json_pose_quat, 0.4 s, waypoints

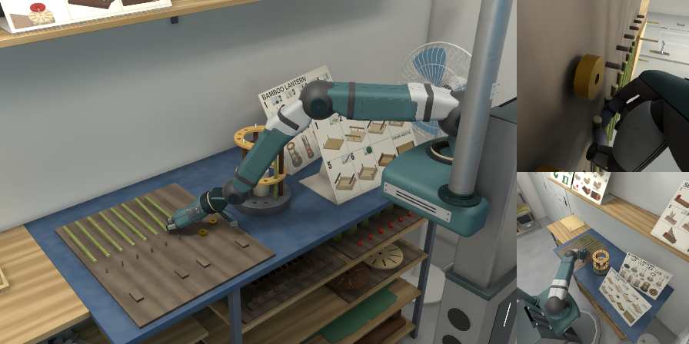R 641 479 865, 80 -3 -60, 4 100 0, 0, tips 17 35 106, 20 54 108, 6 44 68. Base. Camera -541 1130 1764, 68 -56 -48, -64 -77 -2
{"arm": {"position": [0.641, 0.479, 0.865], "rotation": [0.447, 0.017, 0.895, -0.006], "gripper": 0.000, "thumb": [0.017, 0.035, 0.106], "index": [0.020, 0.054, 0.108], "middle": [0.006, 0.044, 0.068]}, "base": [0.000, 0.000, 0.000]}

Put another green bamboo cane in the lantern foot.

{"arm": {"position": [0.631, 0.479, 0.865], "rotation": [0.446, 0.015, 0.895, -0.005], "thumb": [0.019, 0.042, 0.104], "index": [0.020, 0.049, 0.105], "middle": [0.006, 0.044, 0.064]}}
